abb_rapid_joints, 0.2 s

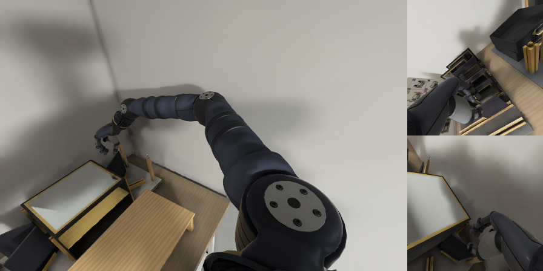R joints 90 49 -106 58 123 -39 -35, 702 -366 203, 8 6 -99, 87 48 10, 18, tips 15 30 124, 24 63 125, 7 63 126, -10 40 66, -21 39 60. L joints 126 123 -121 107 80 -59 -14, 343 580 183, 0 0 -100, -100 -1 0, 18, tips 15 -30 125, 23 -63 126, 6 -63 126, -10 -40 66, -22 -39 60. Torso joints 760. Base. Head -60 36. Camera 94 -75 687, 41 -70 -59, -86 -51 0
T_ROB_R: MoveAbsJ [89.9,49.3,-105.6,57.8,123.1,-38.6,-35.5], vmax, fine, tool0;
T_ROB_R: g_MoveTo 17.7;
T_ROB_R: Set_thumb [15.4,30.4,124.2];
T_ROB_R: Set_index [24.0,63.0,125.5];
T_ROB_R: Set_middle [6.7,63.1,125.7];
T_ROB_R: Set_ring [-9.8,40.2,65.9];
T_ROB_R: Set_little [-21.2,38.9,59.5];
T_ROB_L: MoveAbsJ [125.8,123.2,-120.9,106.7,80.4,-59.4,-13.8], vmax, fine, tool0;
T_ROB_L: g_MoveTo 18.3;
T_ROB_L: Set_thumb [15.1,-30.1,124.6];
T_ROB_L: Set_index [23.5,-63.4,125.7];
T_ROB_L: Set_middle [6.2,-63.4,125.6];
T_ROB_L: Set_ring [-10.0,-40.3,65.9];
T_ROB_L: Set_little [-21.7,-39.3,59.7];
Set_torso [760.0];
Set_base [0.0,0.0,0.0];
Set_head [-59.5,36.0];

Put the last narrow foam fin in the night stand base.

T_ROB_R: g_MoveTo 18.1;
T_ROB_R: Set_thumb [15.5,30.7,124.3];
T_ROB_R: Set_index [23.9,63.4,125.5];
T_ROB_R: Set_middle [6.6,63.6,125.8];
T_ROB_R: Set_ring [-9.9,40.3,65.9];
T_ROB_R: Set_little [-20.9,38.8,59.6];
T_ROB_L: MoveAbsJ [125.8,123.3,-122.0,106.3,80.3,-58.2,-14.1], vmax, fine, tool0;
T_ROB_L: g_MoveTo 18.1;
T_ROB_L: Set_thumb [15.5,-30.6,124.6];
T_ROB_L: Set_index [23.6,-62.8,126.0];
T_ROB_L: Set_ring [-10.0,-40.3,66.0];
T_ROB_L: Set_little [-21.6,-39.3,59.8];
